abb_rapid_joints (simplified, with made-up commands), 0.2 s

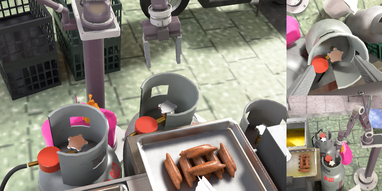R joints 7 20 48 123 -27 35 -112, 445 154 181, 17 11 -98, 15 98 13, 86. Camera 1288 -208 948, -66 24 -71, 28 96 6
MoveAbsJ [7.3,19.7,47.7,123.0,-27.4,34.9,-112.0], v10, fine, tool0;
g_MoveTo 86.0;

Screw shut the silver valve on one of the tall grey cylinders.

MoveAbsJ [-6.0,22.3,29.8,127.5,-39.2,20.6,-84.2], v400, fine, tool0;
